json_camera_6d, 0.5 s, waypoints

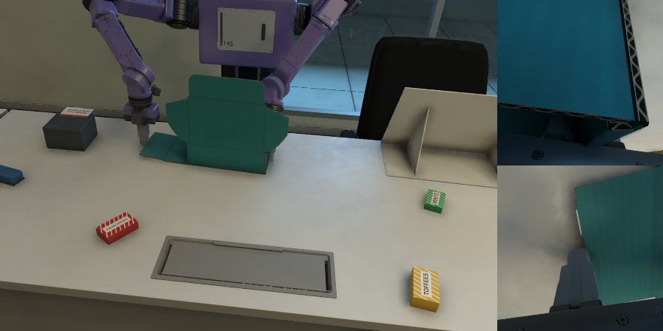R -327 -80 1419, -5 83 55, 98 13 -12, 0. L 57 -25 1353, -10 100 1, 99 10 -12, 15. Base. Camera 1483, 4 -84 -55
{"right": {"position": [-0.327, -0.080, 1.419], "rotation": [0.171, -0.537, 0.826, 0.984, 0.134, -0.117], "gripper": 0.000}, "left": {"position": [0.057, -0.025, 1.353], "rotation": [0.122, 0.005, 0.992, 0.988, 0.097, -0.122], "gripper": 0.015}, "base": [0.000, 0.000, 0.000]}

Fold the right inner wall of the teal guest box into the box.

{"right": {"position": [-0.275, -0.116, 1.383], "rotation": [0.170, -0.539, 0.825, 0.985, 0.124, -0.123], "gripper": 0.000}, "left": {"position": [0.056, -0.013, 1.356], "rotation": [0.118, 0.023, 0.993, 0.988, 0.101, -0.120], "gripper": 0.012}, "base": [0.000, 0.000, 0.000]}
